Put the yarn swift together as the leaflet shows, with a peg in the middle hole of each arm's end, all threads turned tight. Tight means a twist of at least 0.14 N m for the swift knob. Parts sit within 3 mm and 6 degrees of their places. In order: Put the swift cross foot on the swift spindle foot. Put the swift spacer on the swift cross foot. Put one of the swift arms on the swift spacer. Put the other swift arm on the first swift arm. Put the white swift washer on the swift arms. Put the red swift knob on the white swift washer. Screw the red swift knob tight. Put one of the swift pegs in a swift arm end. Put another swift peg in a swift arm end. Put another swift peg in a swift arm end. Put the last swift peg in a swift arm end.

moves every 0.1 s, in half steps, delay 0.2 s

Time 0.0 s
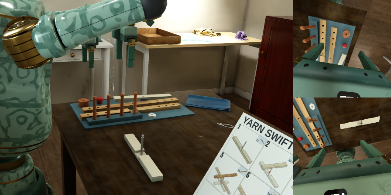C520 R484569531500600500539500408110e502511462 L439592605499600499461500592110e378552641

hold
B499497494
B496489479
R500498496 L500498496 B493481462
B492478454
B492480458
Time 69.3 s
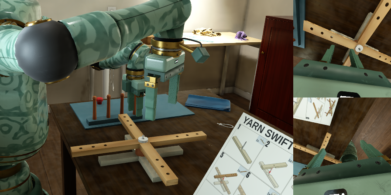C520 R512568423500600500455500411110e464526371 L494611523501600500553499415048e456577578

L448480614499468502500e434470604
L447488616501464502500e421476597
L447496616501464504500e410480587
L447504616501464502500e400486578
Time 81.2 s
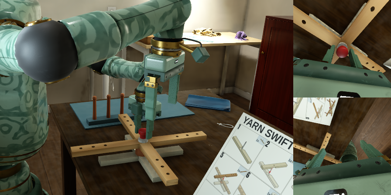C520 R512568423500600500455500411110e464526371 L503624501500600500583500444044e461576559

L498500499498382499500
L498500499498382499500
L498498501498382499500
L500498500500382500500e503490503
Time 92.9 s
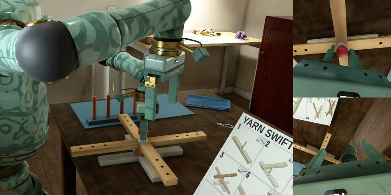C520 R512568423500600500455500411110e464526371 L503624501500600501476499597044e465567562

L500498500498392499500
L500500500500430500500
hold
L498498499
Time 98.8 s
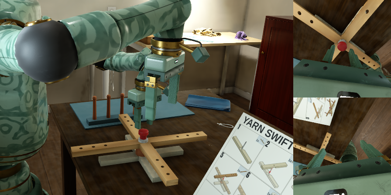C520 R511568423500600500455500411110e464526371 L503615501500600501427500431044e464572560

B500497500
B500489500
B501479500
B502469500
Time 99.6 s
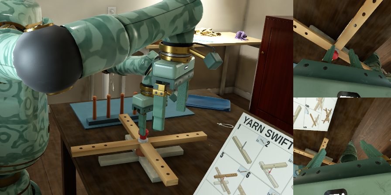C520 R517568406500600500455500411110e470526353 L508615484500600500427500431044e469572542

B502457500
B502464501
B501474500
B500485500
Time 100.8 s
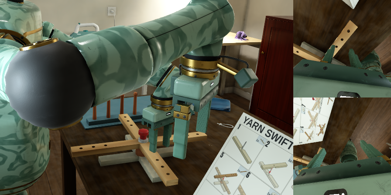C520 R523568385500600500455500411110e476526333 L515615463500600501427500431044e475572522

L482466534500494500500
L469460566500488500500
L457466594500484500500
L451478611500478500500
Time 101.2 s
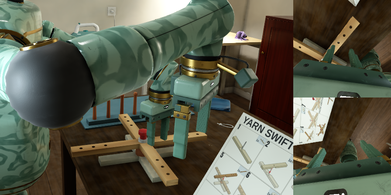C520 R523568385500600500455500411110e476526333 L511609470500600501431501428044e475568531

L447488616499474502500
L445494617499472502500e440492612
L445496617499470502500e429492605
L444496619501468502500e420488600
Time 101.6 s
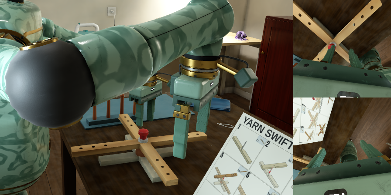C520 R523568385500600500455500411110e476526333 L501606494501600500444501417044e465565556

L444496619501466502500
L445496617499466502500
L445496617499466502500
L444496619501468502500
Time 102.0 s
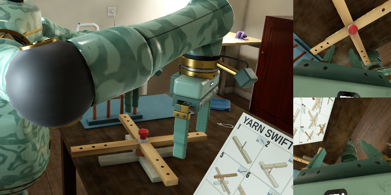C520 R523568385500600500455500411110e476526333 L489605519501600500466500406044e446563576

L444496619501470502500
L444496619499470502500
L445496617500472500500
L446500614502476501500
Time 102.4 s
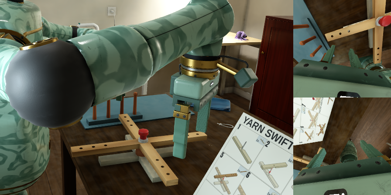C520 R523568385500600500455500411110e476526333 L478605544500600499488499401044e421557589

L450504604502480501500
L463508581502486501500
L474508555502492501500
L487504525500496500500
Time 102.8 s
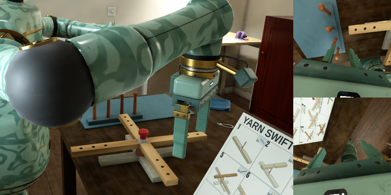C520 R523568385500600500455500411110e476526333 L468606566500600500503500400044e401548592

hold
hold
hold
hold
L499520502
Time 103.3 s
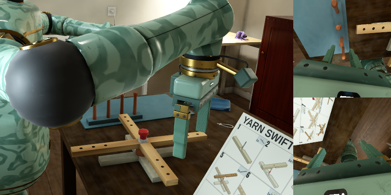C520 R523568385500600500455500411110e476526333 L466606569500600500505500400044e398547592

L500542506
L501558504499500502500
L499566502
L498558499
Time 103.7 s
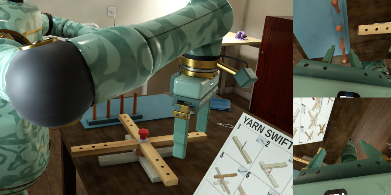C520 R523568385500600500455500411110e476526333 L467614570500600500505500400044e399549592

L498542499
L500522500
L500506500
hold
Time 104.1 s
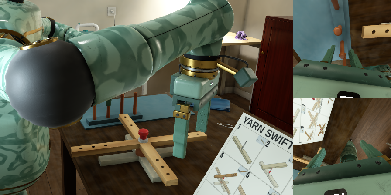C520 R523568385500600500455500411110e476526333 L467624570499600500505500400044e400552592

hold
hold
L500498500500500500464
hold
hold
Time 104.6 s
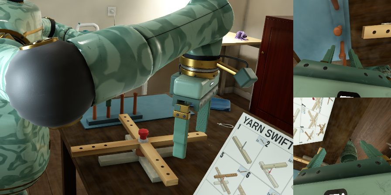C520 R523568385500600500455500411110e476526333 L467624570499600500505500400043e400552592

L498500499
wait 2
L498478499
L499456496
L503442480
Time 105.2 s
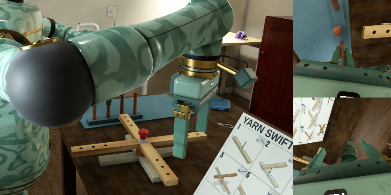C520 R523568385500600500455500411110e476526333 L466623570499600500505500400015e400551592

L509446459500500500500
L518458428
L525474403
L531482388
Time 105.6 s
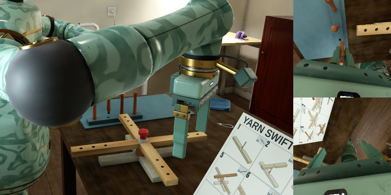C520 R523568385500600500455500411110e476526333 L468612564500600500505500400015e403552592

L534484385
L536484384
L538486386
L542488387
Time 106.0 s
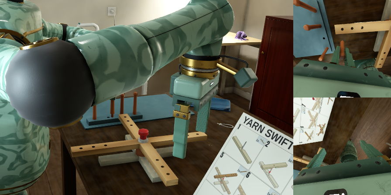C520 R523568385500600500455500411110e476526333 L474608540500600500505500400015e425560587

L546488388
L548488389
L549490389
L553492392
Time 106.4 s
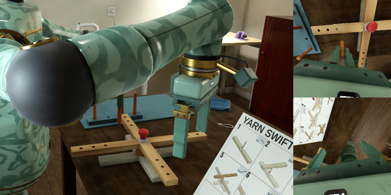C520 R523568385500600500455500411110e476526333 L484606516499600501505501400015e450561574

L557494393
L560494396
L562496397e560504403
L565498400e549508397
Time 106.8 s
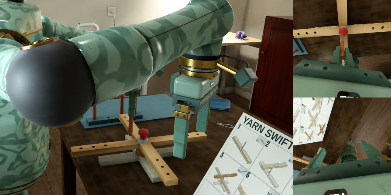C520 R523568385500600500455500411110e476526333 L495604493499600501505501400015e468559555

L567500400e542506393
L567502407e531504395
L562506418e521506402
L545516442
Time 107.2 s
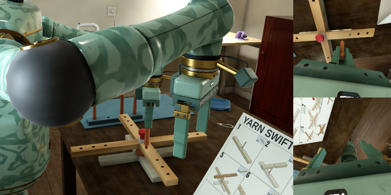C520 R523568385500600500455500411110e476526333 L509604472499600501505501400015e478559532

L526524468
L511518489
L504506499499498498500
hold
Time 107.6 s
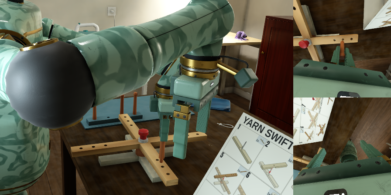C520 R523568385500600500455500411110e476526333 L518607460499600501505501400015e479561520

L499500502
hold
L501504504
L500508506
L499510504
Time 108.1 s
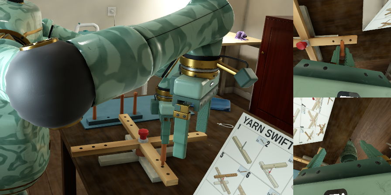C520 R523568385500600500455500411110e476526333 L518608461500600501506500400015e479562521

L499510502
L499510502
L498510501
L498512499
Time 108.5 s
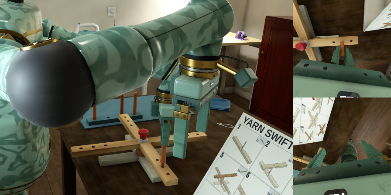C520 R523568385500600500455500411110e476526333 L518610461500600500506500400015e478563521

L496512499
L496510499
L496506499
L498504499
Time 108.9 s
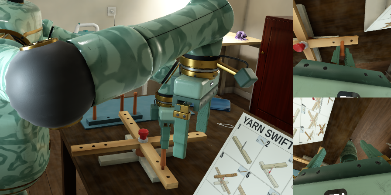C520 R523568385500600500455500411110e476526333 L518612461500600500506500400015e478565521

hold
hold
hold
L499498502500500500523
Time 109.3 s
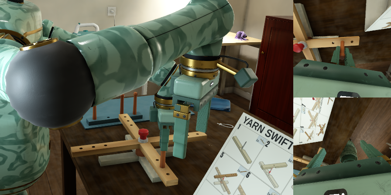C520 R523568385500600500455500411110e476526333 L518614461500600500506500400015e478566521

hold
hold
hold
L498500499
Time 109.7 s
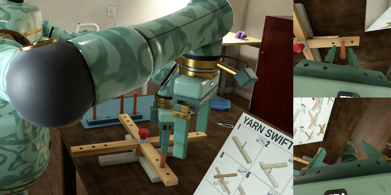C520 R523568385500600500455500411110e476526333 L518614461500600500506500400038e478565521

hold
hold
hold
L500476500
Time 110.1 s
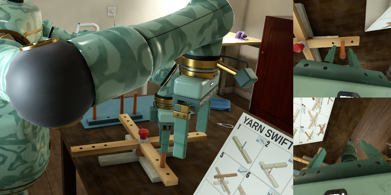C520 R523568385500600500455500411110e476526333 L518614461500600500506500400038e478566521

L499452502
L496434513
L491430531500498500500
L486448565500496500500
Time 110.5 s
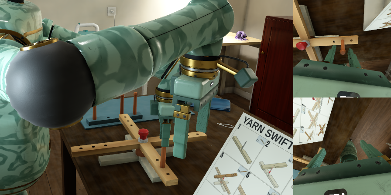C520 R523568385500600500455500411110e476526333 L517605462500600501506501400038e479560523

L482472595500494500500
L477488612499492502500
L475496620499492502500e458506605
L475500622499490502500e452508599
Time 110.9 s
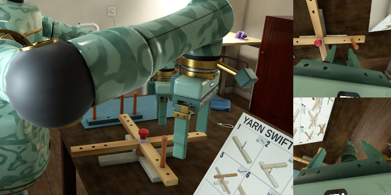C520 R523568385500600500455500411110e476526333 L514598480501600500510500400038e476555541

L475502622501490502500e445506595
L476502622501488502500
L475504622499488502500
L474504624500488500500
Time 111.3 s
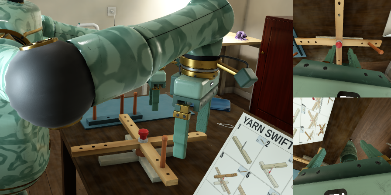C520 R523568385500600500455500411110e476526333 L509598506501600500517500401038e465556561

L474506624502488501500
L475508622501488502500
L475510622501488502500
L475510622500488500500
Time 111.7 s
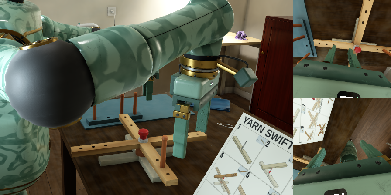C520 R523568385500600500455500411110e476526333 L505599528501600500525500403038e453557573

L475510620500488500500
L475512622502490501500
L476514618502490501500
L477516614502492501500
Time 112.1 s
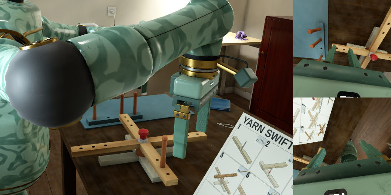C520 R523568385500600500455500411110e476526333 L499601557500600499534499406038e433557585

L477518604500494500500
L482520578500496500500
L491518547
L496512522502498501500
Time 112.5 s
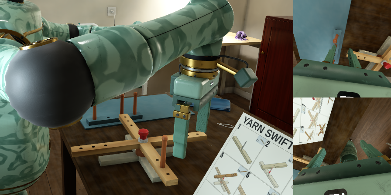C520 R523568385500600500455500411110e476526333 L494606579500600499538499408038e423557589

hold
hold
hold
hold
hold
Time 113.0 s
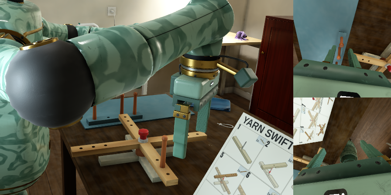C520 R523568385500600500455500411110e476526333 L494607582500600500539500408038e422557589

L501498498
hold
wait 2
L498518501
L497538503
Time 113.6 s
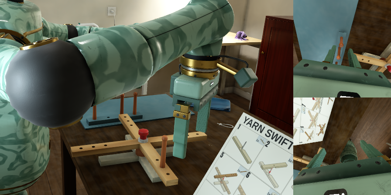C520 R523568385500600500455500411110e476526333 L494607581500600500539500408038e423557589

L499556504501500498500e493532494
L499564504
L499558502
L500540500
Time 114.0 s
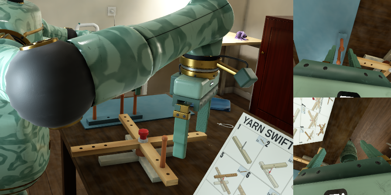C520 R523568385500600500455500411110e476526333 L494618582500600500539500408038e422563587

L498520499
L498506499
hold
hold
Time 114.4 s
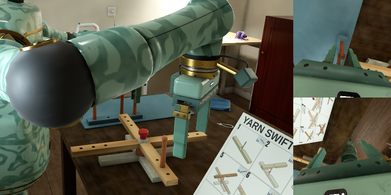C520 R523568385500600500455500411110e476526333 L494624582500600500539500408038e422565587

L500498500500500500470
hold
hold
hold
hold
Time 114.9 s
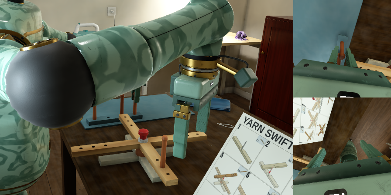C520 R523568385500600500455500411110e476526333 L494624582500600500539500408015e422565587

hold
L498478499
L501454496
L511444484
L524448467
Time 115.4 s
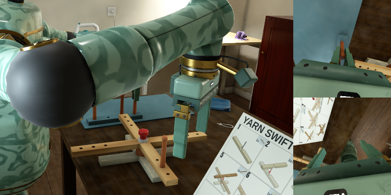C520 R523568385500600500455500411110e476526333 L494619582501600500539500408015e422564587

L544462440
L560476419
L567484407
L570486403
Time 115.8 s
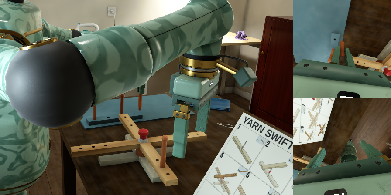C520 R523568385500600500455500411110e476526333 L503611570500600500539500408015e432562584

L570486403
L570486403
L570486403
L570486403
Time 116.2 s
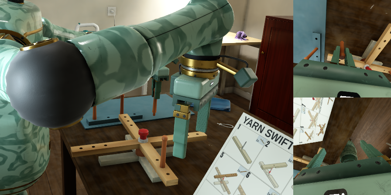C520 R523568385500600500455500411110e476526333 L518608550500600500539500408015e451563573

L570486403
L570486403
L567488409
L560494417
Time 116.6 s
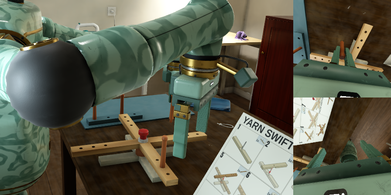C520 R523568385500600500455500411110e476526333 L533606529499600500539500408015e467560556

L541508441
L524518465
L510514486498500499500
hold
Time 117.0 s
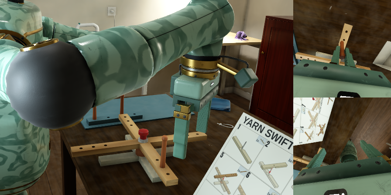C520 R523568385500600500455500411110e476526333 L543607516500600500539500408015e475558541

hold
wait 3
L499500502
hold
hold
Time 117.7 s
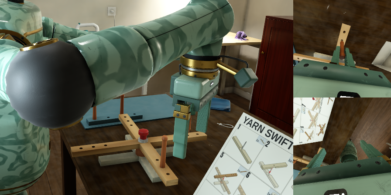C520 R523568385500600500455500411110e476526333 L543607515500600500539500408015e476558540

hold
L498500501
L499504502
L501508502
L500510500
L498512499
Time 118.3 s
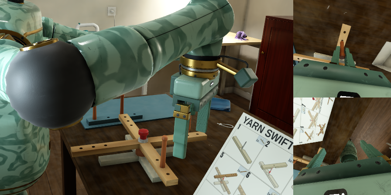C520 R523568385500600500455500411110e476526333 L544608516500600500539500408015e476559540

L498512501
L499510502
L500510500
L500510500
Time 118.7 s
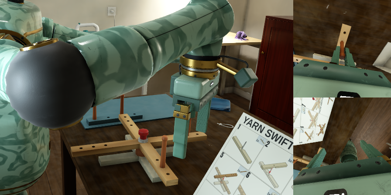C520 R523568385500600500455500411110e476526333 L543611516500600500539500408015e475560540

L498510499
hold
hold
L500498500
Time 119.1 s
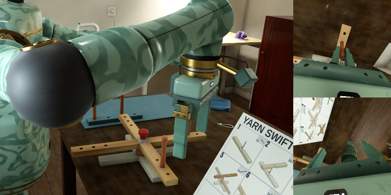C520 R523568385500600500455500411110e476526333 L544613516500600500539500408015e475561539

hold
L500498500500500500523
hold
L498500499
hold
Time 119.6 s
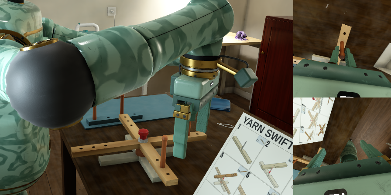C520 R523568385500600500455500411110e476526333 L544613516500600500539500408038e475561539

hold
hold
L498474499
L496450501
L483432510
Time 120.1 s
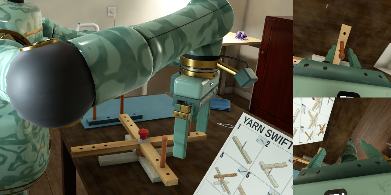C520 R523568385500600500455500411110e476526333 L543613516500600500539500408038e475561539

L466432519
L435452534
L406476549500498500500
L389492556
